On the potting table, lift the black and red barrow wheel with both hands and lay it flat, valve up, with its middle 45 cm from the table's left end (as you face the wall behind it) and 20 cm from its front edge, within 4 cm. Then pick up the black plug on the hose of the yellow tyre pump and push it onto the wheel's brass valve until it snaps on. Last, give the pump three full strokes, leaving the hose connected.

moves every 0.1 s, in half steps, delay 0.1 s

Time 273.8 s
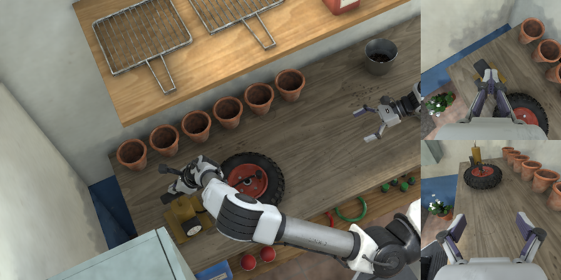C558 R577894493409538481480500598096e633797486 L419866432440579512520500598000e481777368

L504550498
L504568498
L503578496
L503576496
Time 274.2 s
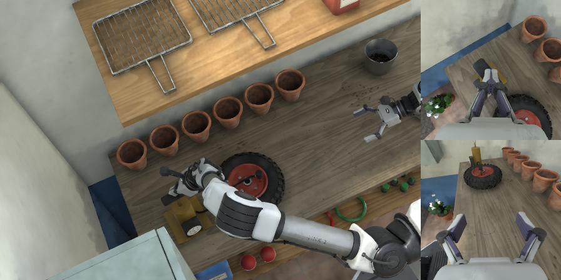C558 R577893493409538481480500598096e633797486 L420874432439578512520500598000e480781373

L503570496
L503556496
L503544496
L503530496
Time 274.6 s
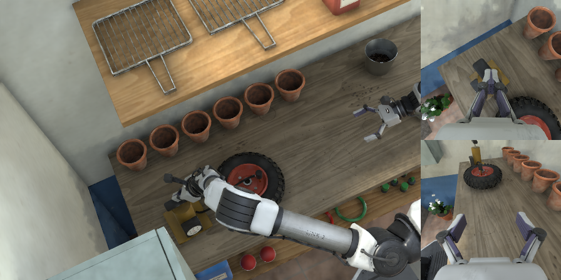C558 R577894493409538481480500598096e633797486 L420884432439578512520500598000e479785377

L503520496
L503516496
hold
hold
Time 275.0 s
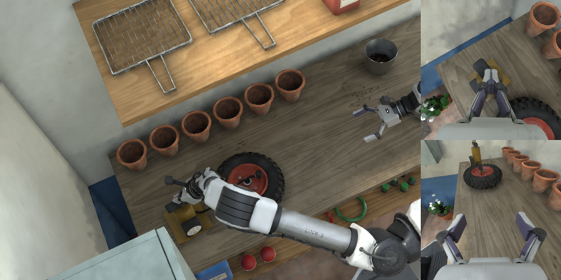C558 R577894493409538481480500598096e633797486 L420887432439578512520500598000e479786378

hold
L503496496
L503480496
L503454496
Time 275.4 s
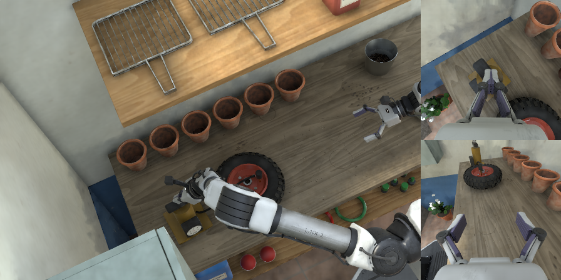C558 R577894493409538481480500598096e633797486 L420885432439579512520500598000e479785377

L504432495
L504412495
L504406495
L512408496
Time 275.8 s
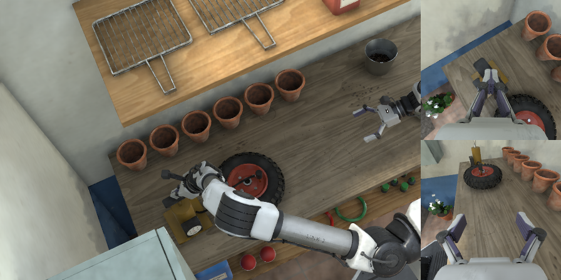C558 R577894493409538481480500598096e633797486 L420871431440579512520500598000e480779369

L526416498
L551428498
L573442497500500500540
L588456496500500500540
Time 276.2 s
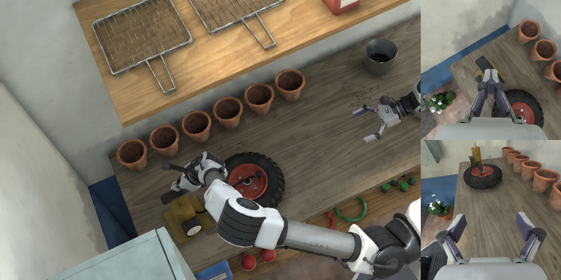C558 R577894493409538481480500598096e633797486 L427858431439579512520500598000e483772362

L590464495500500500540
L575474496500500500540
L553482497499500498540
L529490498499500498540
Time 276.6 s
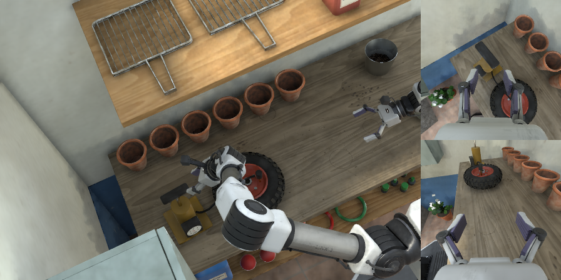C558 R577894493409538481480500598096e633797486 L441853431439578513520500598076e487766359

L512494498499500498520
hold
hold
hold
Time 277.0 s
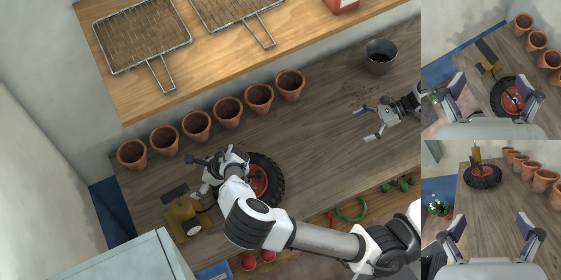C558 R576894493409538481480500598096e633797486 L442852431440579512520500598096e487765359

hold
hold
hold
hold
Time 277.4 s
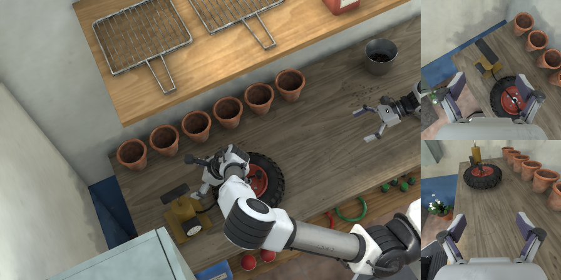C558 R577894493409538481480500598096e633797486 L442852431440579512520500598096e487765359

hold
hold
hold
hold
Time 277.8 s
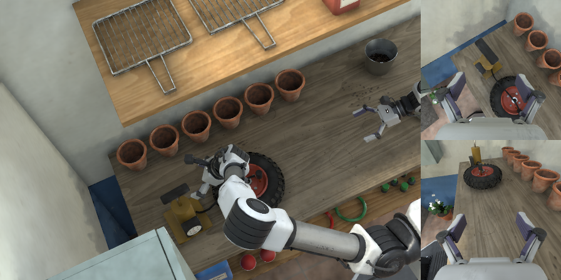C558 R577894493409538481480500598096e633797486 L442852431440579512520500598096e487765359

done
